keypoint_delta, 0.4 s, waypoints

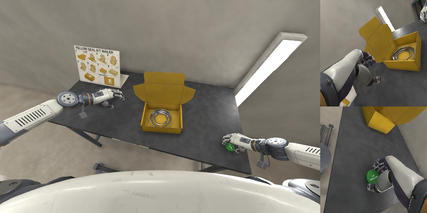R 423 671 185, 1 100 -1, -71 1 71, 46, tips 15 15 124, 21 75 125, 4 77 125, -13 70 121, -27 71 109. L -239 485 379, 35 91 24, -74 42 -52, 46, tips 15 -16 125, 21 -77 125, 4 -77 125, -13 -78 121, -27 -80 109. Base. Head 0 54. Camera 687, 0 81 59, 100 0 0

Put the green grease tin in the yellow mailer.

R500487500489501511511500488t503539488i499478495m500486496r500495499l500500500 L500500500t500500500i500500500l500500500 B500500500 E501500
